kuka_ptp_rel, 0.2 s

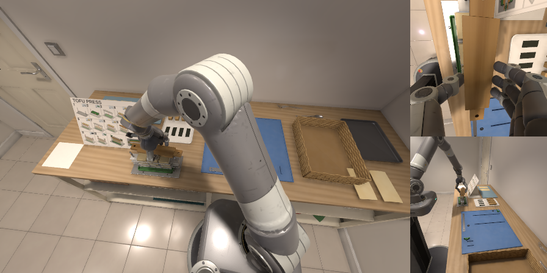R joints -50 33 13 103 -34 48 64, 374 473 175, 14 1 -99, 99 -1 14, 53, tips 0 -39 175, 30 37 178, 0 37 178, -30 37 178. Torso joints 874. Base. Head 10 55. Camera 11 170 872, 57 10 -82, 17 -99 0

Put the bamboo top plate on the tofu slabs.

PTP_REL {A1 -1.76, A2 1.48, A3 0.51, A4 -2.40, A5 -1.55, A6 1.63, A7 -1.25}
GRIP(38.2)
